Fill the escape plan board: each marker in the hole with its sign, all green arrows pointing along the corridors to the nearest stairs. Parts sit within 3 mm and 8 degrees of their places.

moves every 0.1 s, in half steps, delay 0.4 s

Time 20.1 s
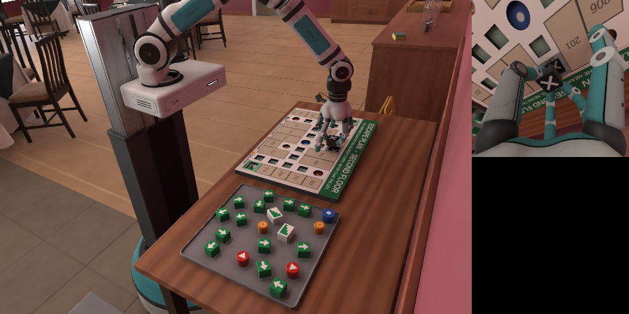C534 R570656503499600500587501451036t500474646i590471645m515521646r485521646l411471645e498522511

hold
hold
R496496498
hold
Rm498491497r502489496
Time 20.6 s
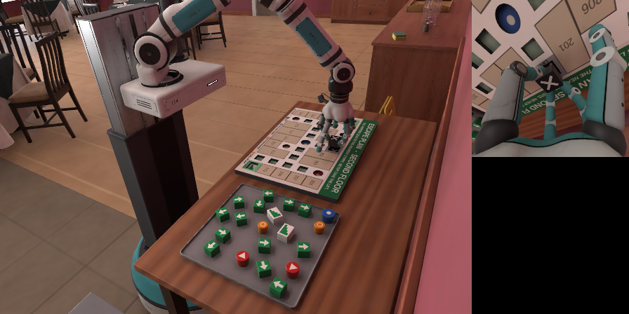C534 R571658504500600500586500449036t500474646i590471645m516521646r486521646l411471645e499523512

R497498499
hold
hold
R497508499
R497518499
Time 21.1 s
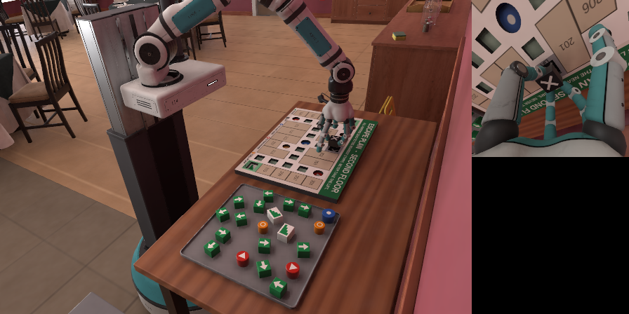C534 R571657504500600500586500449036t500474646i590471645m516521646r485521646l411471645e498523511

R499518498
R499510498
R497506499
R496506500
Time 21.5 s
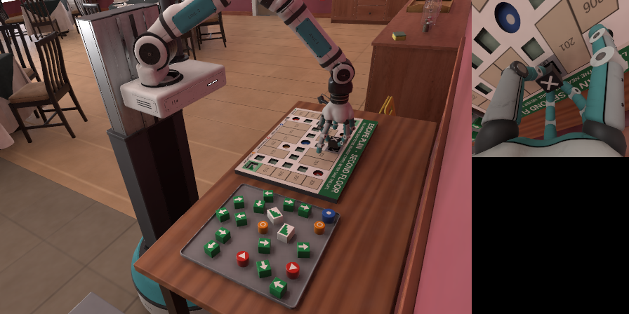C534 R571659504500600500586500449036t500474646i590471645m516521646r485521646l411471645e499524511

R498512501
R498514501
R497510499
hold
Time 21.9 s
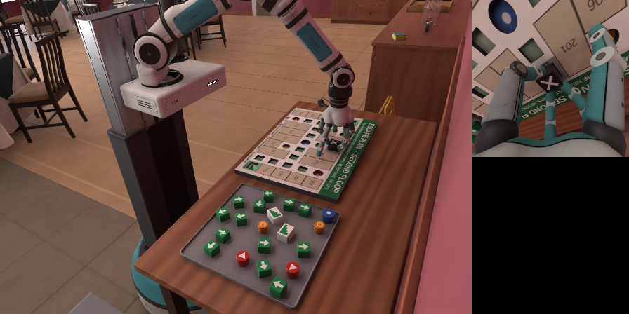C534 R571662504500600500586500449036t500474646i590471645m516521646r485521646l411471645e500526511

hold
Rt500511495m498492497r502491497
R497500499t500504498m499497499r500497499
Rt500499500m500501500r499500500
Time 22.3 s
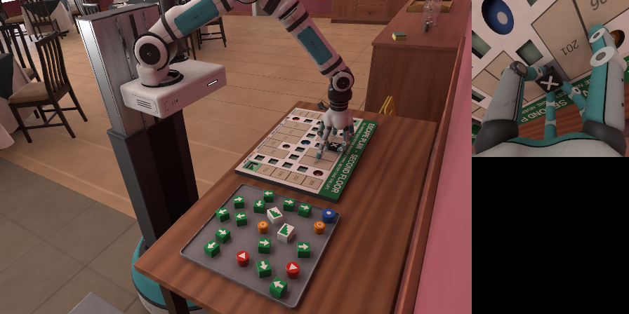C534 R571664504500600500586500449036t500474646i590471645m516521646r485521646l411471645e501528511

Rm501501500r500501500
Rt500499500r499501500
R496496500m501501500
R496482500t500498500m502502500r498502500
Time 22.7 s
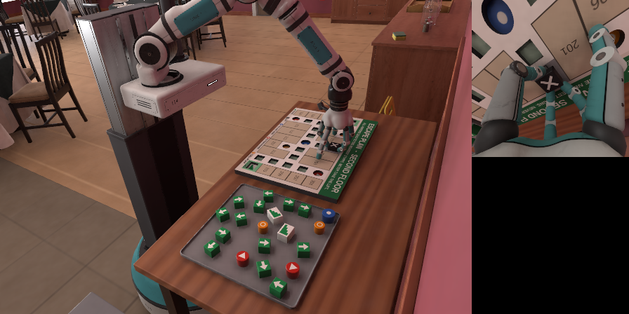C534 R571664504500600500586500449037t500473647i590471645m516522646r485522647l411471645e501528511

R496466498
R491464482500502500500m501501500
R483470461500504500500t500499500i508497496m500499500l492497496
R471480436500506500500i513496492m500499500r499500500l487496492
R462486413500506500500i513496492l487496492
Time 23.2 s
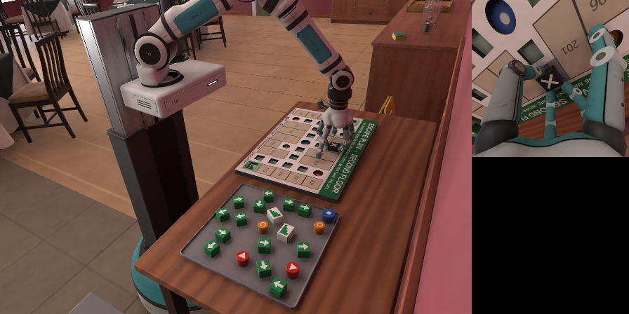C534 R571662504500600500586500449042t500471647i590471645m517524646r484524647l411471645e501527511

R453494395500508500500i513496491l487496491
R450496386500510500500i510496492m500501500
R446498383500512500500i508497493l493498494
R448498382498510501500l494498495
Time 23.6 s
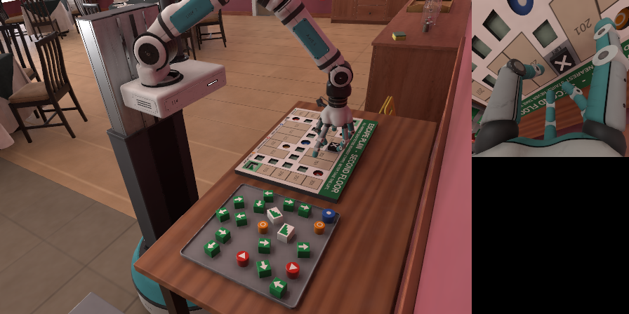C534 R567657493500600500584500446044t500470647i598468640m518524646r483524647l402468640e497522507

R448498382498510501500i503499497
R448498382498510501500
R447498380500510500500
R448498382500510500500
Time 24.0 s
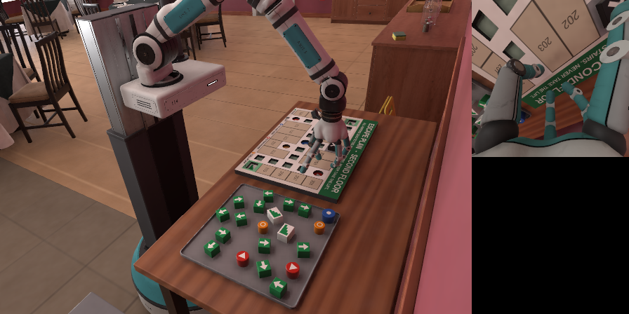C534 R556657469500600501580500440044t500470647i610464631m518525646r482524647l391465632e492519495

R448498382498512501500
R448498382497510499500
R448498382497510499500
R446498383500510500500
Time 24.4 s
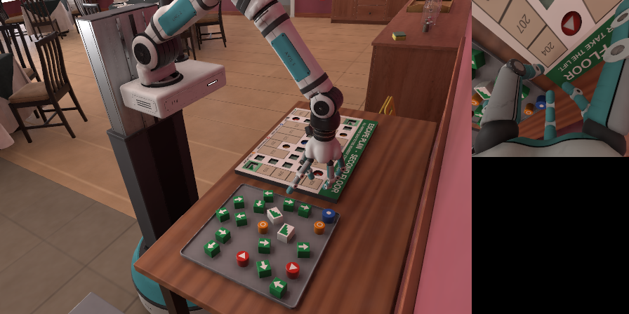C534 R545657443500600501576501435044t500470647i612464629m518525646r482524647l387463629e486520482

R448498382500510500500
R447498380498512501500
R448498382498512501500
R450500386498510501500
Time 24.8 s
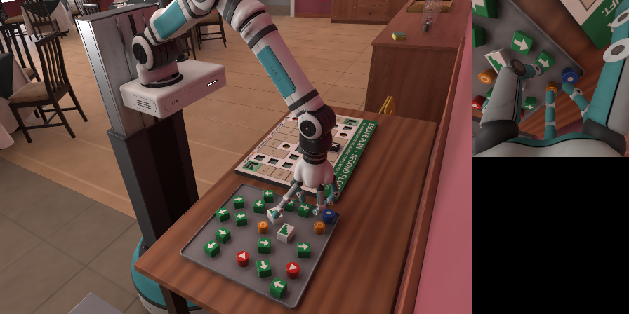C534 R534657417500600500570500429044t500470647i612463629m518525646r482524647l387463629e480523469

R456504400497508499500
R463508419499506498500
R475514447500504500500
R486518469498504501500
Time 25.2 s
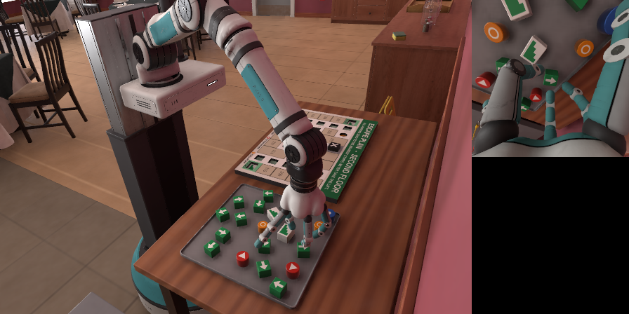C534 R523657392500600501564501423044t500470647i612463629m518525646r482524647l387463629e474531457

R493512488
hold
hold
hold
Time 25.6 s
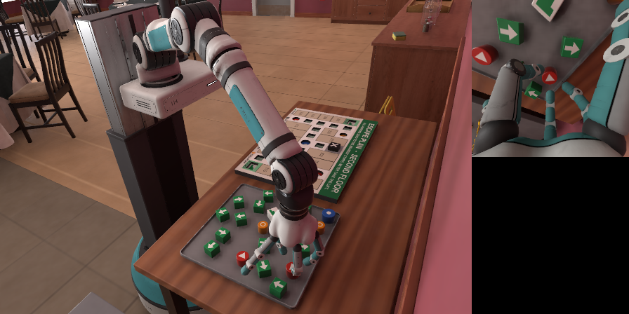C534 R516659376500600501561501421044t500470647i612463629m518525646r482524647l387463629e469542449

hold
R501498502
R502498503
hold
hold
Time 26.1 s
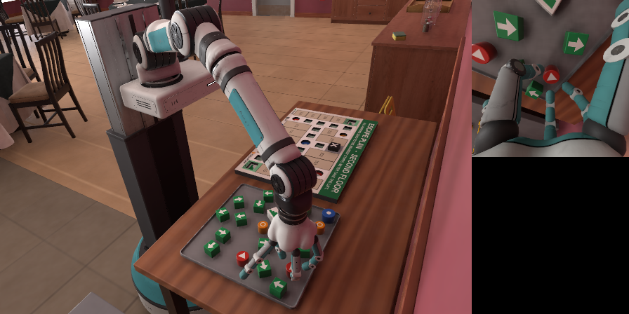C534 R515661375500600500560500420044t500470647i612463629m518525646r482524647l387463629e469544448

hold
R498512501t500504500m499498500r502497500
R498522501500498500500t500505500m498496500r503496500
R498522501t500505500r503496500
R498512501t500505500m497496500r503495500
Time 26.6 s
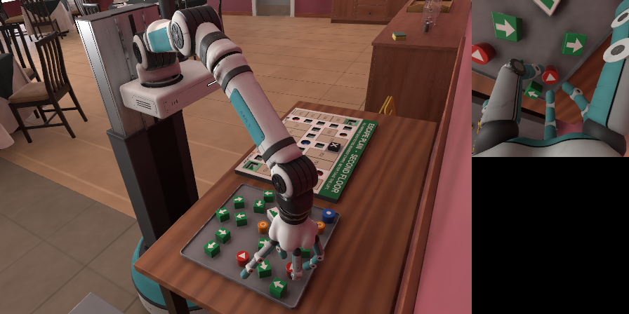C534 R516661375500600500560500420044t500470647i612463629m518525646r482524647l387463629e469544448

Rt500505500m497497500r503495500
Rt500505500m497497500r503495500
R499488503t500500499m497496500r501499499
R499476503t500502499m500499500r502498499
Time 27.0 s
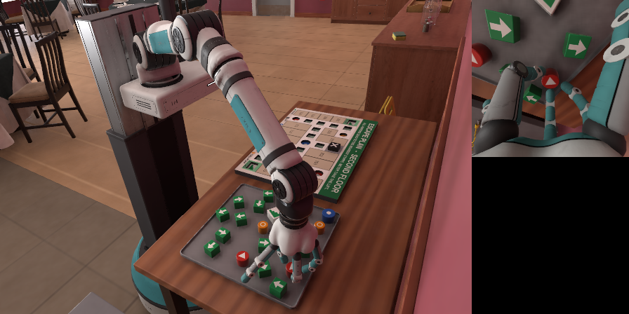C534 R516664375500600500561500421037t500475647i612463629m516522646r485521647l387463629e470546447

R498460501t500506497i499500501m498498498r503496497l501500501
R498454501t500509496i497501503m497496497r505493497l506502505
R498466501t500507497i494502505r504494497
Ri494502505l506502505
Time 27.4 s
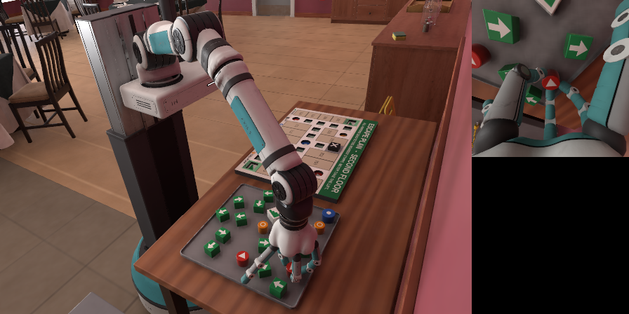C534 R516664375500600500561500421030t500478647i612463629m514519647r487518648l387463629e470546447

Ri494502505l506502505
Ri494502505l506502505
R499496505t500508497i494502504m496495498r504493497l506502504
R501492521t500509496i494502504m495494497r505492496l506502504
